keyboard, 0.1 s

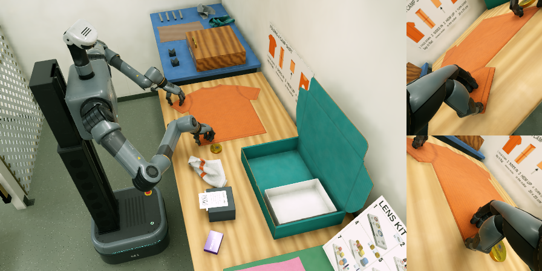R -76 1197 1227, 0 100 0, 68 0 74, 36, tips 17 20 123, 26 73 125, 6 73 124, -15 73 121. L -234 1197 1545, 0 100 0, -100 0 1, 35, tips 17 -21 124, 26 -72 125, 6 -73 125, -15 -73 121. Base. Camera 1214, -4 69 72, 100 6 0

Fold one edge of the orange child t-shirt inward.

R> w1 x16 thumb 1 8 -2 index -1 -4 -1 middle 0 -2 -1 L> d1 x12 thumb 0 -6 -2 index -1 3 -1 middle 0 2 -1
